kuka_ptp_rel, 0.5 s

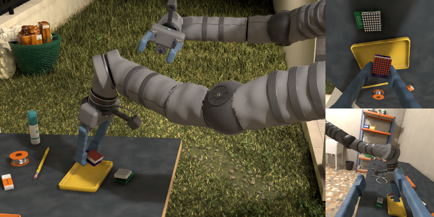R joints 54 47 -44 57 -64 109 -144, 604 -267 1069, 0 100 0, 94 0 35, 65. L joints 67 -7 -55 40 66 -87 -138, 744 -47 863, 35 -14 -93, 37 93 0, 26. Camera 318 1088 1461, 18 -91 -37, -98 -19 -3

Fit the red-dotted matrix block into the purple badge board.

L: PTP_REL {A1 0.23, A2 -2.70, A3 -0.63, A4 -8.31, A5 -1.86, A6 6.93, A7 -5.53}
L: GRIP(0.0)
